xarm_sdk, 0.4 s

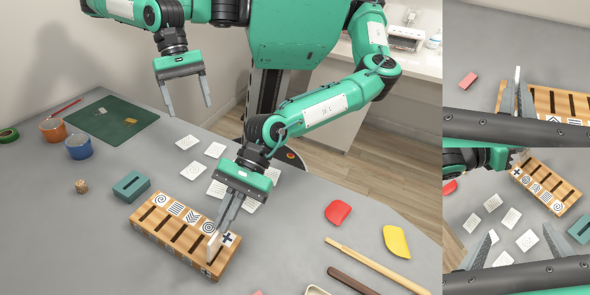R 539 -341 231, 49 28 -83, 37 -93 -9, 80. L 789 -268 120, 66 -44 -61, -55 -84 0, 6. Camera 1078 -298 566, -76 5 -65, 3 100 5
right.set_servo_cartesian([538.7, -341.4, 230.7, -173.5, -33.7, 18.0])
right.set_gripper_position(618)
left.set_servo_cartesian([788.6, -268.3, 119.5, 179.7, -52.2, -33.1])
left.set_gripper_position(43)

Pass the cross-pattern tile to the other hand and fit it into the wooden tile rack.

left.set_servo_cartesian([787.9, -266.1, 111.4, 179.7, -52.6, -33.5])
left.set_gripper_position(0)
